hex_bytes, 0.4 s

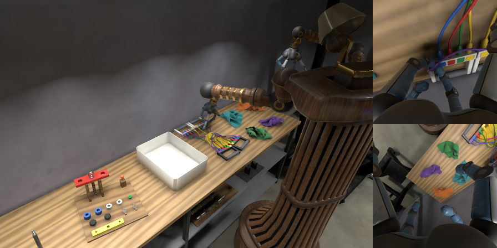R 780 643 1765, 0 100 0, -70 0 71, 163, tips 0 -148 155, 79 1 179, 0 35 132, -80 0 179. L 229 1127 1812, -19 98 5, -24 0 -97, 163, tips 0 149 155, 13 0 178, 0 -34 132, -15 0 178. Base. Camera 1170, 3 54 84, 100 -5 0

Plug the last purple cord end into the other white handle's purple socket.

7FC7FA7FF8008008002AE80080080080080080080080080080080080081780183C7F87918062A3800800800800800800800800800800800800800800800
